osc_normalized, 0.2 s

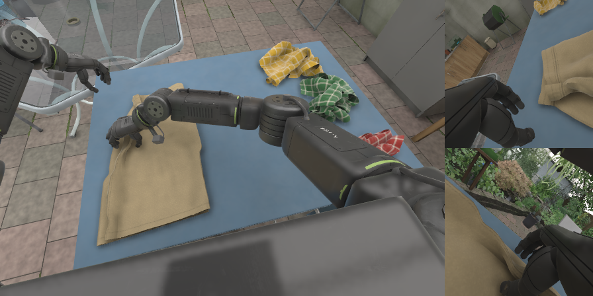R 476 208 818, 2 28 -96, 5 96 28, 45, tips 13 11 105, 17 68 105, 3 68 105, -11 68 102, -23 69 92. L 655 257 902, 0 -1 -100, -70 71 -1, 30, tips 12 -18 105, 17 -61 105, 3 -61 106, -10 -61 102, -23 -63 92. Base. Head -12 60. Camera 120 -12 1330, 48 -10 -87, -21 -98 0

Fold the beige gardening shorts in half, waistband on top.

[-0.001, -0.002, 0.006, 0.049, 0.001, 0.000, -0.10, 0.000, 0.000, 0.000, 0.000, 0.000, 0.000, 0.000, 0.000, 0.000, 0.000, 0.000, 0.000, 0.000, 0.000, 0.000, 0.000, 0.000, 0.000, 0.000, 0.000, 0.000, 0.25, 0.000, 0.000, 0.000, 0.000, 0.000, 0.000, 0.000, 0.000, 0.000, 0.000, 0.000, 0.000, 0.000, 0.000, 0.000, 0.000, 0.000, 0.000, 0.000, 0.000]
